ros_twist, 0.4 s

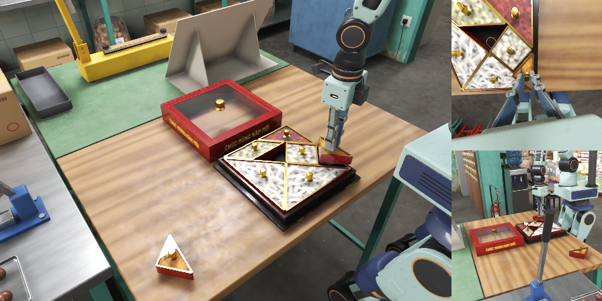R 294 118 102, 0 -2 -100, 32 -95 1, 15. Camera -163 701 656, 66 -39 -64, -52 -85 -2

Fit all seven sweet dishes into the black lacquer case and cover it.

twist: {linear: {x: 0.001, y: 0.000, z: -0.069}, angular: {x: 0.00, y: 0.00, z: 0.00}}
gripper: {position: 0.000}
